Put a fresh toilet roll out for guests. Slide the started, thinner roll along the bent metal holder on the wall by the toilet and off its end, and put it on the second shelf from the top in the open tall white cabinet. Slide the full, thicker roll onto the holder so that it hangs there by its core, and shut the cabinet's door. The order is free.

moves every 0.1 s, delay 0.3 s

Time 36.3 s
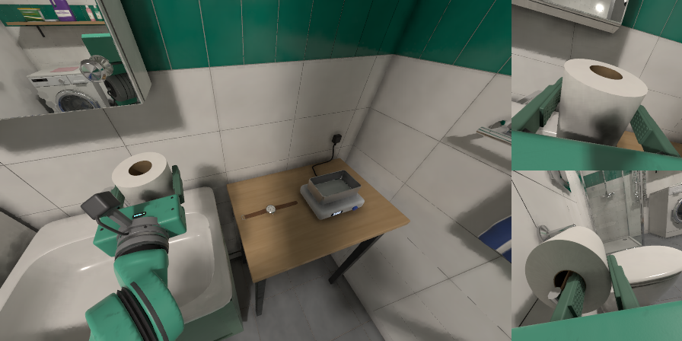C542 R693669164530500405405500470033e595626193 L446561317464500593593500536091e444615185 E500542

R500502500
hold
hold
R500501500500500500510
hold
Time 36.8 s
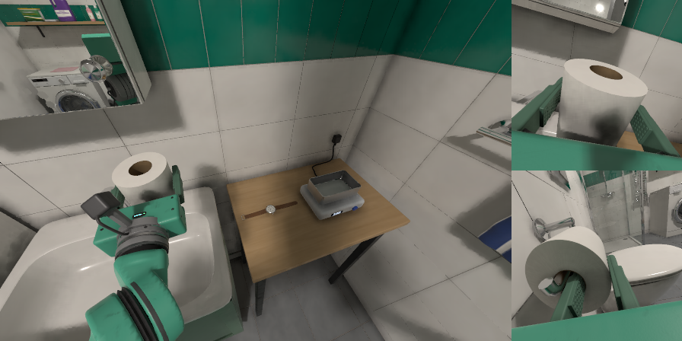C542 R693672164530500405405500470033e597626194 L446561317464500593593500536091e443615185 E500542

hold
hold
hold
hold
hold
hold
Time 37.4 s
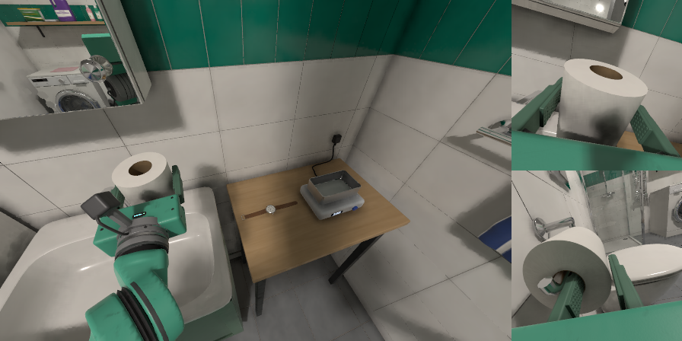C542 R693673163530500405405500470040e597626194 L446561317464500593593500536091e444615185 E500542

R502500501500500500504
R503502503
R503503509
R499502517
R494501524
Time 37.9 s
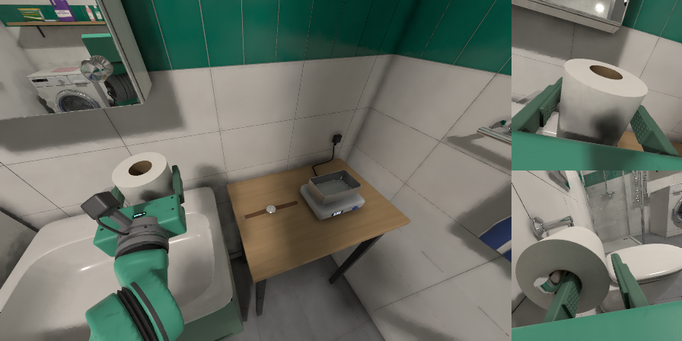C542 R693673164531500405405500469045e597626194 L446561317464500593593500536091e444615185 E500542

R490501528
R483497528
R474490525
R465486520
R459483514
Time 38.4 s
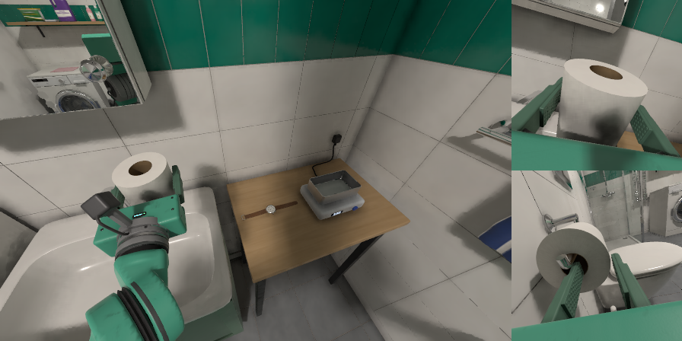C542 R691674174531500405405500469046e599625198 L446561317464500593593500536091e444615185 E500542

R463483509500501500540
R472486506499501500540
R484491504499501499540e489498496
R493496502499501499540 Le500500500
R499498500500501500540
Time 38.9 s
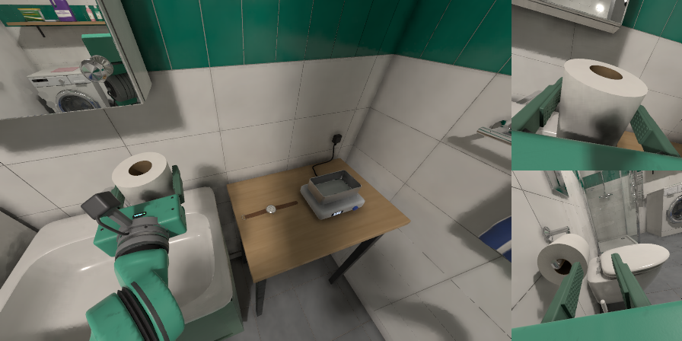C542 R674667182531501405405500469046e583629195 L446561317464500593593500536091e444615185 E500542

R500500499500500500540
R500499499500500500540
R499500500500500500539
hold
hold
